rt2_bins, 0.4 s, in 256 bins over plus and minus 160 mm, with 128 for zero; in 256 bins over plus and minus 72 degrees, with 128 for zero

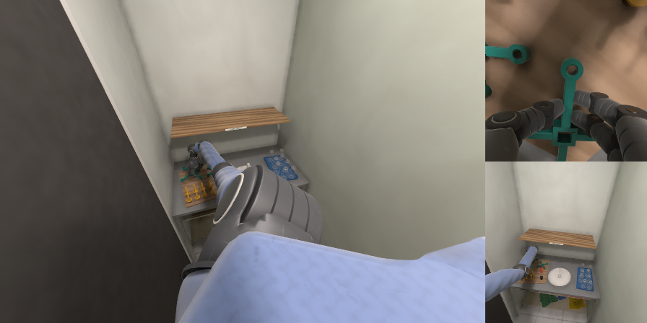R 675 -978 840, 12 -5 -99, 35 94 -1, 8, tips 0 -13 175, 15 18 177, -15 17 178. Base. Head -77 38. Camera 75 -96 1759, 18 -76 -62, -97 -23 0

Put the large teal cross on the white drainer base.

0 120 117 131 123 129 112 255 128 128 128 128 128 128 128 128 128 128 128 128 128 128
